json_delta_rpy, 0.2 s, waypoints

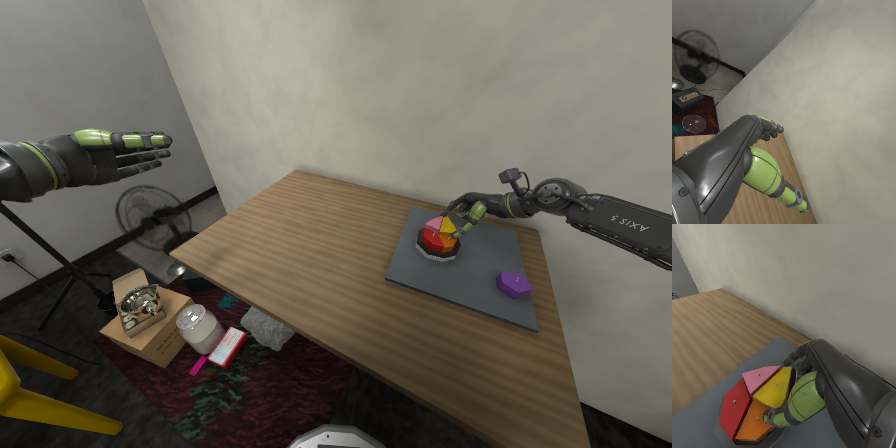R 588 -290 66, 0 57 -82, 100 1 1, 50, tips 16 1 125, 15 88 126, 6 44 63, -10 42 56, -22 42 51. L 466 315 327, 66 -74 -9, -71 -66 23, 96, tips 15 12 123, 21 -106 124, 4 -106 125, -13 -107 122, -28 -104 102. Base. Camera 94 -7 456, 77 5 -63, 6 -100 -1

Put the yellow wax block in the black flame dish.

{"right": {"position": {"x": -0.3, "y": 1.0, "z": 20.0}, "grip": 0.52, "thumb": {"thumb_x": 0.1, "thumb_y": 1.5, "thumb_z": 0.0}, "index": {"index_x": 0.0, "index_y": 2.8, "index_z": 0.0}, "middle": {"middle_x": 0.0, "middle_y": 0.0, "middle_z": 6.0}, "ring": {"ring_x": 0.0, "ring_y": -1.0, "ring_z": 3.0}, "little": {"little_x": 0.0, "little_y": -1.0, "little_z": 2.0}}, "left": {"position": {"x": -0.1, "y": 0.1, "z": 0.0}, "rotation": {"roll": -0.1, "pitch": 0.1, "yaw": 0.0}}, "base": {"forward": -0.1, "left": 0.2, "turn_left": 0.0}}
